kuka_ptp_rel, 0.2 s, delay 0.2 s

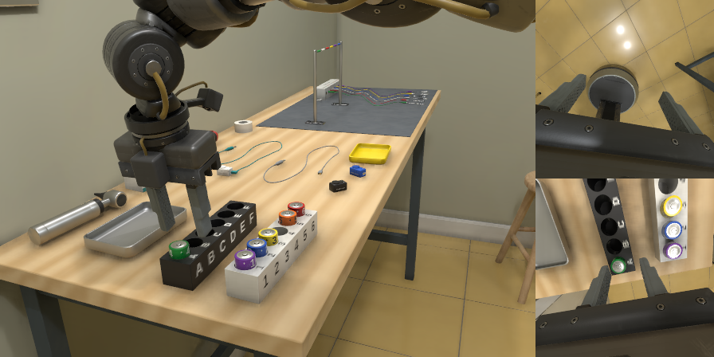R joints 112 30 118 48 64 49 139, 497 -709 86, -13 -12 -98, -71 70 1, 44. L joints 140 -10 -133 83 -41 54 -172, 528 -9 218, 0 0 -100, 0 -100 0, 110. Torso joints 596. Camera 581 -164 342, -32 -88 -35, -93 36 -4

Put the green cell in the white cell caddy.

R: PTP_REL {A1 -0.07, A2 0.27, A3 0.42, A4 -0.33, A5 -0.23, A6 0.33, A7 -0.11}
L: PTP_REL {A1 -0.01, A2 -0.18, A3 -0.01, A4 -0.18, A5 -0.03, A6 0.12, A7 0.01}
